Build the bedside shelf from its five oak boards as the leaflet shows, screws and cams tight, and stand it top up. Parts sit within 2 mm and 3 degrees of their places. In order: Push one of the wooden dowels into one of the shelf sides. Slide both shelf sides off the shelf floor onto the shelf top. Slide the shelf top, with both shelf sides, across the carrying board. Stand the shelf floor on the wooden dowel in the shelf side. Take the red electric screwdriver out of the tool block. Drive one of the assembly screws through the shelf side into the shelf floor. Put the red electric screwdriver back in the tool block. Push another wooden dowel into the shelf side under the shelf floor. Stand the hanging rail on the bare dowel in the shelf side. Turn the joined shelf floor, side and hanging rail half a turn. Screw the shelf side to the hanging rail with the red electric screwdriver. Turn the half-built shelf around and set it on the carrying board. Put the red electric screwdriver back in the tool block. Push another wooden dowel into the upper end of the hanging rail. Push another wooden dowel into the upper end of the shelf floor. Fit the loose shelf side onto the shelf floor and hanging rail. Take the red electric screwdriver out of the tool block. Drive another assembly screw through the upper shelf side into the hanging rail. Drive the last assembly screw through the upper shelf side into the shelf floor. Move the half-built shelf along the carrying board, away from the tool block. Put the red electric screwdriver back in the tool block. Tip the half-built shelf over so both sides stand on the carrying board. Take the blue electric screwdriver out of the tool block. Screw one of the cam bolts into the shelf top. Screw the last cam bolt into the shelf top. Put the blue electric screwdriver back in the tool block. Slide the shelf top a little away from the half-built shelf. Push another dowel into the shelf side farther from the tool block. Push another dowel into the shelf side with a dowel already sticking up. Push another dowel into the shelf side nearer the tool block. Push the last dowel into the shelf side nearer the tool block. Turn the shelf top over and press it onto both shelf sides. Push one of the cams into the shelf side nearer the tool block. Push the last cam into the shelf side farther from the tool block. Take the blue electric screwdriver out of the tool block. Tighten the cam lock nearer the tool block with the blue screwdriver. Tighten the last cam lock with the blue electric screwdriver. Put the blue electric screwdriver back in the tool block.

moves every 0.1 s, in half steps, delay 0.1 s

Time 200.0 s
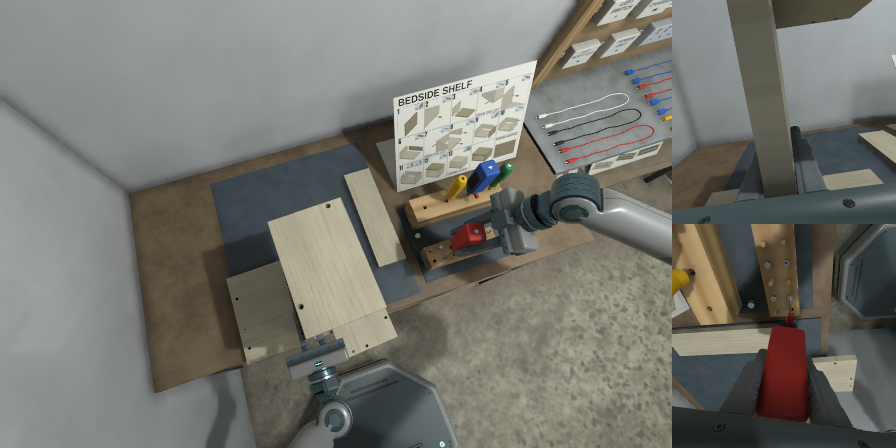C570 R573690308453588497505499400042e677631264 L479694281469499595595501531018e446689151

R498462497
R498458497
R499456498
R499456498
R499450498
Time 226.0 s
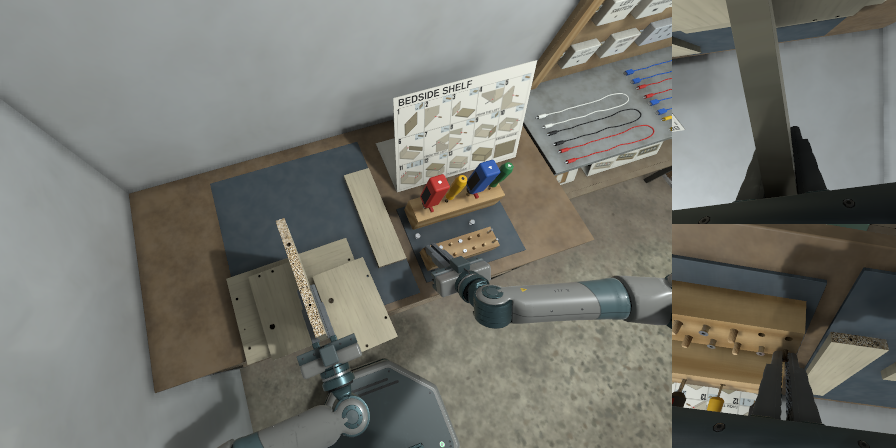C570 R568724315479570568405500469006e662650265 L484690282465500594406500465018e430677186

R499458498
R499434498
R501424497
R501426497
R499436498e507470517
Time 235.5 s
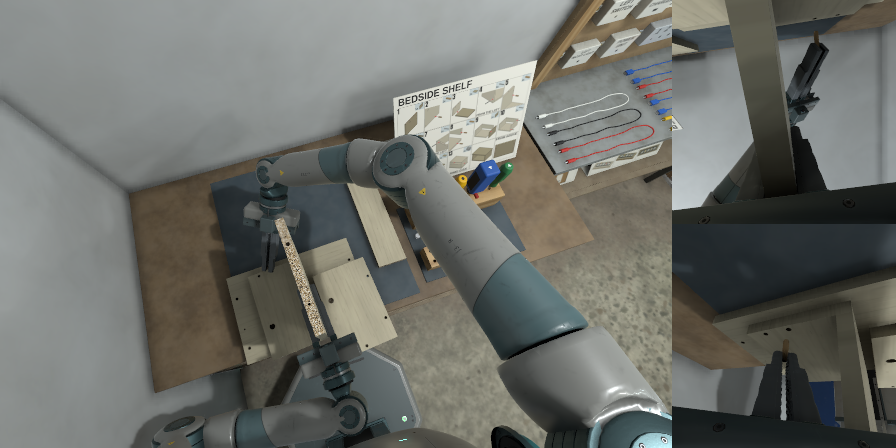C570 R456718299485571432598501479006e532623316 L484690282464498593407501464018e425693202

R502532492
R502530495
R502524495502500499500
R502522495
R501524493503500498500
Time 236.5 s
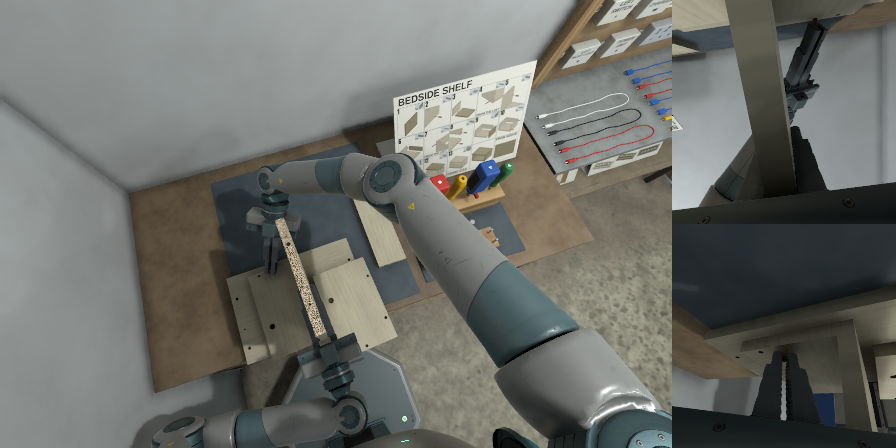C570 R456726298486571431598499479006e528629312 L484690282464498593407500464018e425693202

hold
R502508495500500500500
R501502497498500501510
R501500497
R501500497498500501500
hold
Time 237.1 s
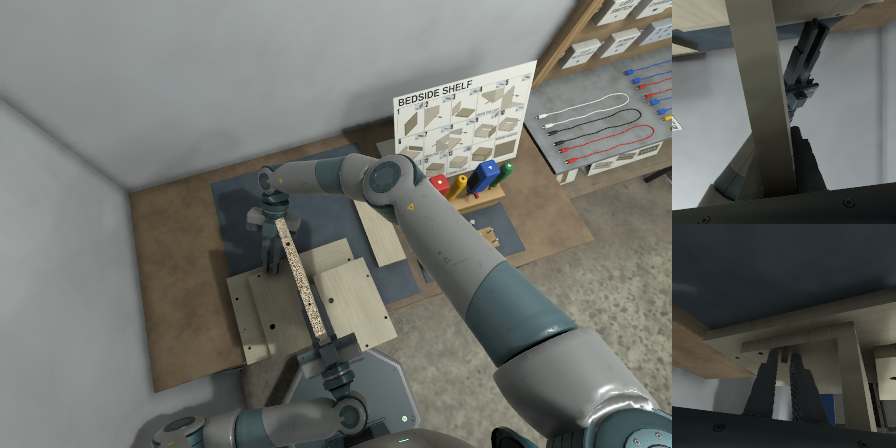C570 R456726298486571431598499479016e528630312 L484690282464498593407500464018e425693202

hold
R503496496
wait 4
R503498498
hold
hold
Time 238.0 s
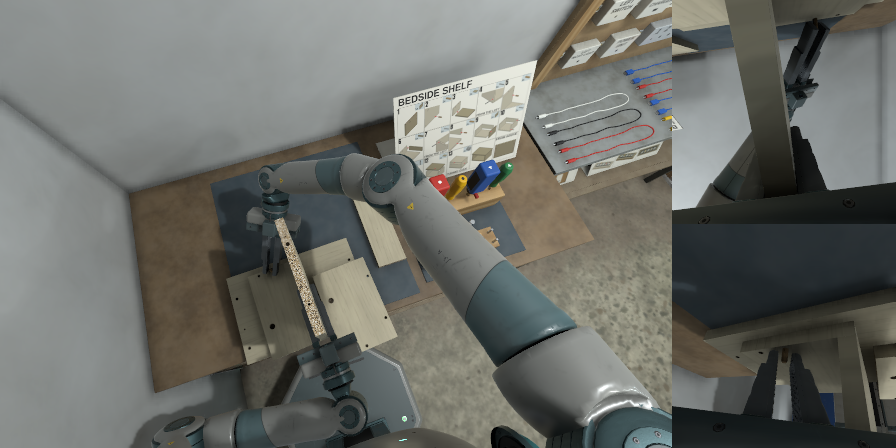C570 R457726298486570430598499479016e529630312 L484690282464498593407501464018e425693202

hold
R503472496
R501450502502500503500
R488436527511500515500
R473444554520502532500
R457458586531504551500
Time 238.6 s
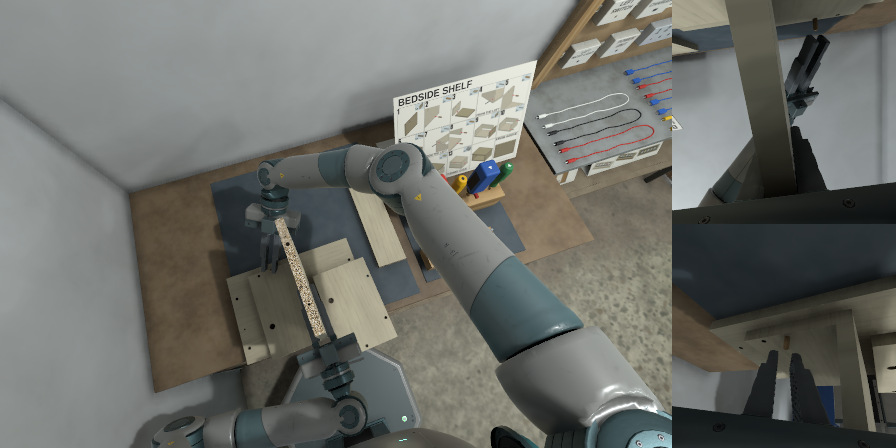C570 R455718301482572433598505479016e534622317 L484690282464498593407501464018e425693202

R447472606539504565540
R445478614543506572540
R449482609545508576540
R461484598547512575540
R478486583548518574540
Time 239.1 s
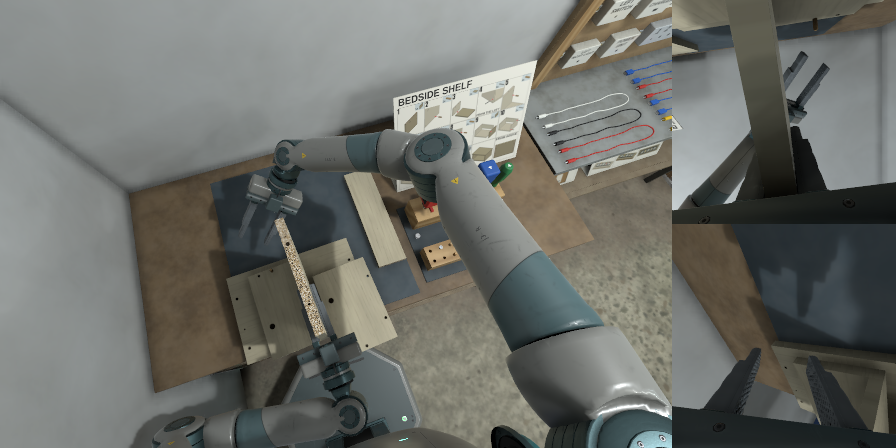C570 R444713323444570455582556485075e552627320 L484690282464498593407500464018e425693202

R503490563549524571514
R531496542552530567500
R570504514554538555500
R604508489555544540500
R629510469557544523500
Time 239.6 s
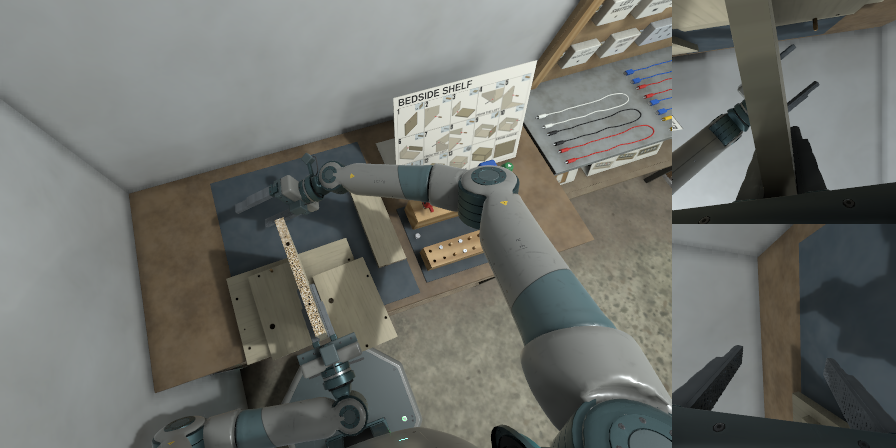C570 R449712334411544492544590502104e585649309 L484690282464498593407500464018e425693202

R639508454557540507500e648512444
R643506452560536492500e616472474
R646506454563532481500e593464482
R649504462567530472500e579470481
R652502467568528462500
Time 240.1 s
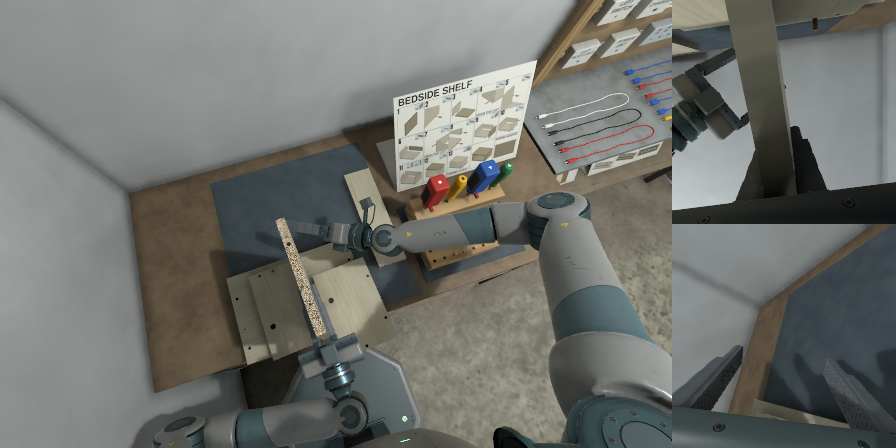C570 R479714326415538536549582530104e612645302 L484690282464498593407501464018e425693202

R653502471566528454500
R656504472559528446500
R658512466545528440500e544500468
R657518457530528435500e534500474
R652526449513528433500e526498481
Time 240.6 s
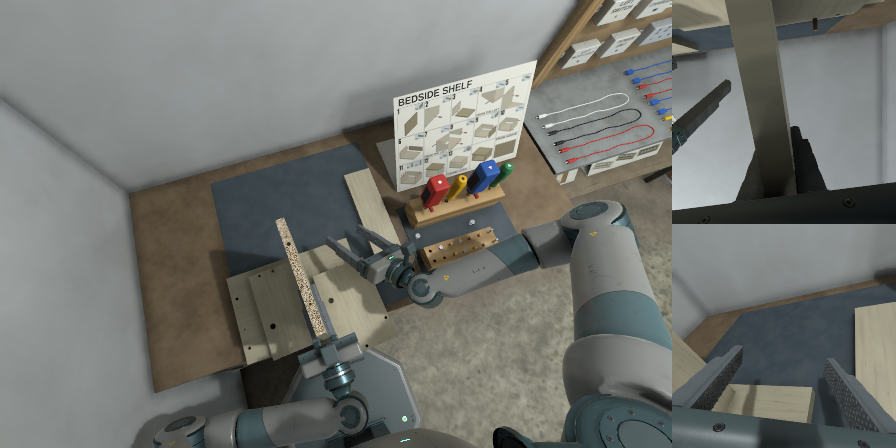C570 R514715321440542569580540545104e624644295 L484690282464498593407501464018e425693202

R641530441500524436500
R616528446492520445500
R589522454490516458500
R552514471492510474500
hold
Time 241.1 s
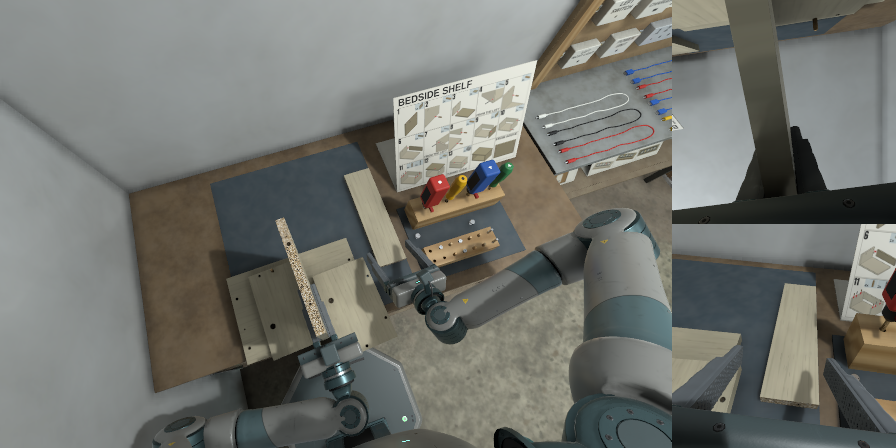C570 R540720311473560575595503532104e627644292 L484690282464498593407500464018e425693202

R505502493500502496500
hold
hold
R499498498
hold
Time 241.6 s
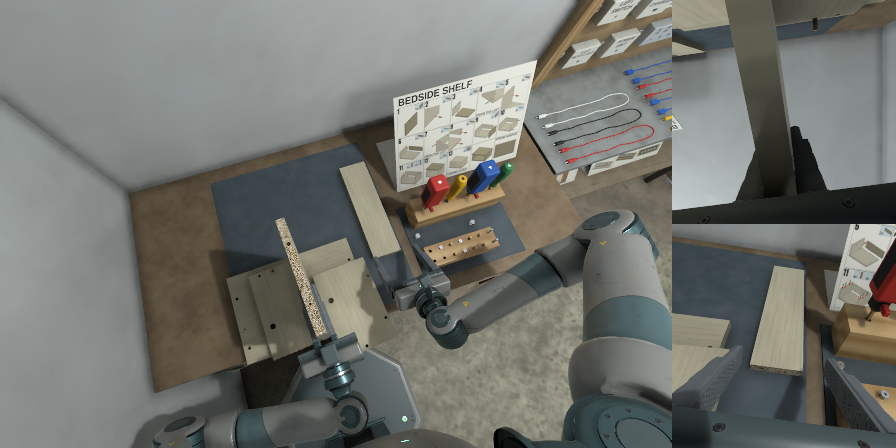C570 R542721310476561575595500531104e627644292 L484690282464498593407501464018e425693202

hold
R486498520
R474498540
R462496556e473486534
R462498556499498498500
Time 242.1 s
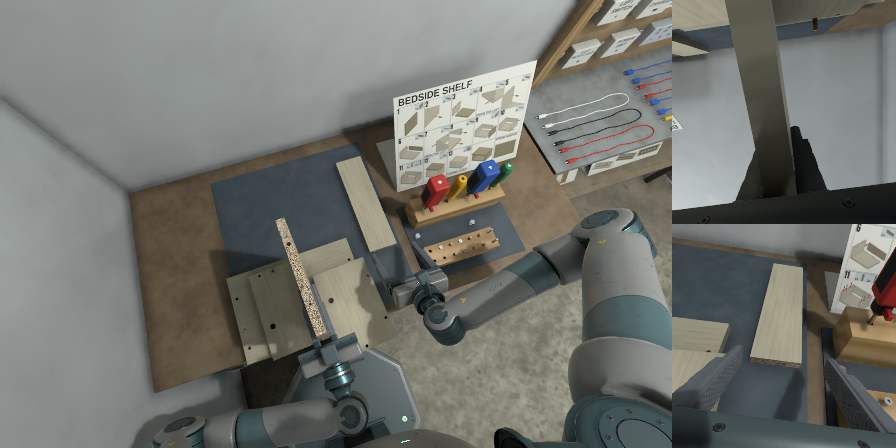C570 R539721314476561576595500530104e624643295 L484690282464498593407501464018e425693202

R473496538
hold
hold
hold
R499498498
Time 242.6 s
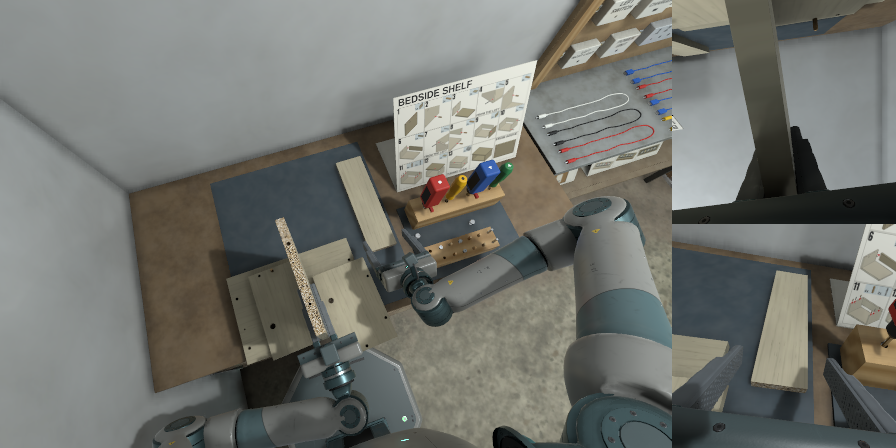C570 R535721321476562575595499531104e622642298 L484690282464498593407500464018e425693202

hold
R497508506
R494526517
R489544529
R488554536501500502500
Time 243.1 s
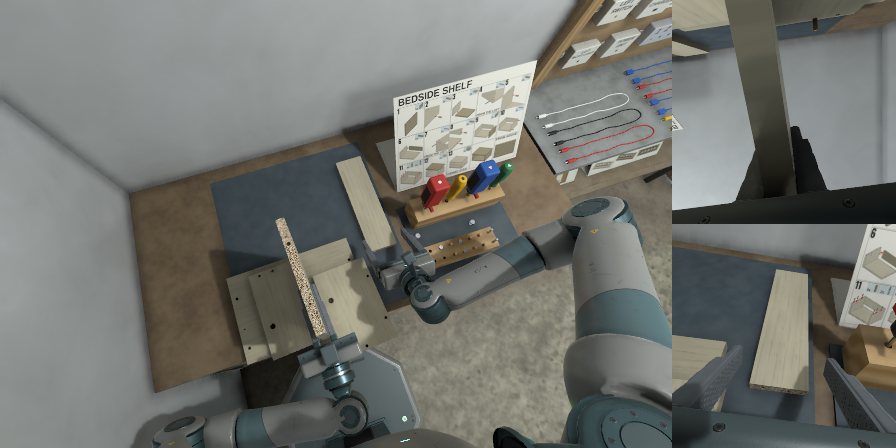C570 R535724323476562575595500531104e621642298 L484690282464498593407500464018e425693202

R488554536
R490548531
R491536521
hold
hold
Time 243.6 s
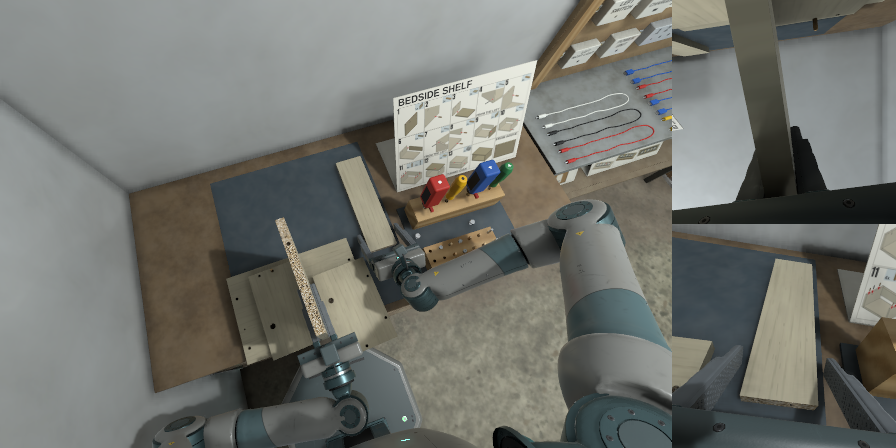C570 R532735330475561575595500531104e617647298 L484690282464498593407500464018e425693202

hold
R498498497500500500460
R499498498500500500460
R499498498500500500460
R499498498500500500490
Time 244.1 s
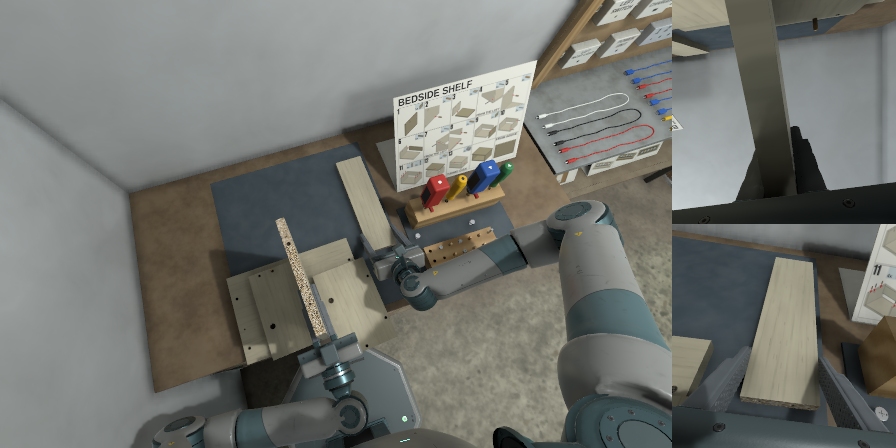C570 R532735330475561575595500531084e616647298 L484690282464498593407500464018e425693202

R499498498500500500490
R499498498500500500490
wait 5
R498472497e501482511
R498446497
R497414499500500500500
R495398498501500502500
R477390499494498515500
